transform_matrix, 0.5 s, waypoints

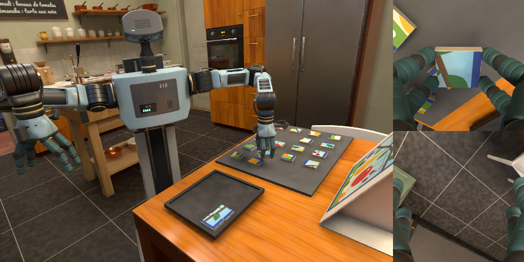R 451 -361 261, 0 0 -100, 43 91 0, 112, tips 19 -66 131, 19 66 131, -19 66 131, -19 -66 131. L 373 371 72, -1 1 -100, 92 -38 -1, 45, tips 19 30 130, 19 -31 131, -19 -30 131, -19 30 131. Base. Camera 1089 -172 526, -88 31 -36, 36 93 -9
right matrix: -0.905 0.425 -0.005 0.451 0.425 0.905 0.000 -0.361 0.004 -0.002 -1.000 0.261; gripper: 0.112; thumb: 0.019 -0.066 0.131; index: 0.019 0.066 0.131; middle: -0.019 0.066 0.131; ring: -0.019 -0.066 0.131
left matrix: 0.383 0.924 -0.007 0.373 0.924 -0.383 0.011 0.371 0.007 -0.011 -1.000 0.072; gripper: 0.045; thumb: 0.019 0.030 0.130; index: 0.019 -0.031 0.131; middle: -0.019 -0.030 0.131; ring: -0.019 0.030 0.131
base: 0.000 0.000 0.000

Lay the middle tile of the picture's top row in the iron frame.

right matrix: -0.905 0.425 -0.005 0.452 0.425 0.905 0.002 -0.362 0.005 0.000 -1.000 0.261
left matrix: -0.143 0.990 0.003 0.485 0.990 0.143 0.002 0.183 0.001 0.003 -1.000 0.072; gripper: 0.030; thumb: 0.019 0.023 0.129; index: 0.019 -0.018 0.128; middle: -0.019 -0.018 0.128; ring: -0.019 0.018 0.128
